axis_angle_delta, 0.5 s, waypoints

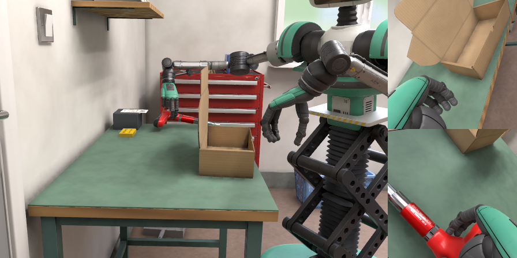R 420 -597 845, -4 -18 -98, 28 94 -18, 38, tips 14 22 124, 24 70 126, 6 79 126, -10 43 56, -22 42 51. L 524 242 936, 0 1 -100, -34 94 1, 40, tips 15 -19 124, 21 -74 125, 5 -74 125, -12 -75 122, -28 -77 109. Base. Camera 1145 887 1152, -48 -85 -22, -87 49 2

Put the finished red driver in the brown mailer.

right position: 0.0 0.2 9.0; rotation: 0.89 -0.45 -0.08 0.2; gripper: 2.2; thumb: 0.5 3.5 -1.3; index: -0.2 -1.9 -0.6; middle: -0.1 -1.8 -0.6; ring: 0.0 0.0 0.0; little: 0.0 0.0 0.0
left position: 0.0 0.1 0.0; rotation: -0.75 -0.66 0.05 0.1; gripper: 4.0; thumb: 0.0 0.1 -0.1; index: 0.0 0.1 0.0; middle: 0.0 0.1 0.0; ring: 0.0 0.1 0.0; little: 0.0 0.0 0.0
base: 0.0 0.0 0.0
